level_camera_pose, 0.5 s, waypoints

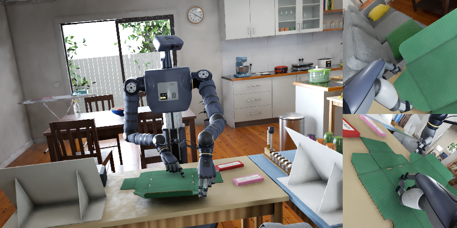R -38 664 1451, 10 98 -18, 44 -20 -88, 0, tips 33 78 94, 29 112 121, 5 41 64, -10 37 59, -22 38 55. L 78 601 1156, -14 98 15, 2 -15 99, 81, tips 15 -1 125, 23 -96 127, 6 -97 125, -10 -40 66, -21 -39 60. Base. Camera 659, -2 21 98, 100 9 0
R490666613510598482544480412000t500500500i500500500m500500500r500500500l500500500 L519650539486598515502485599081t500500500i500500500m500500500r500500500l500500500 B500500500

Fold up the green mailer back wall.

R490669614506599487545486412000i498482506m500500501l500499501 L520652541486598516502484599072t500493500i501492498m500510500
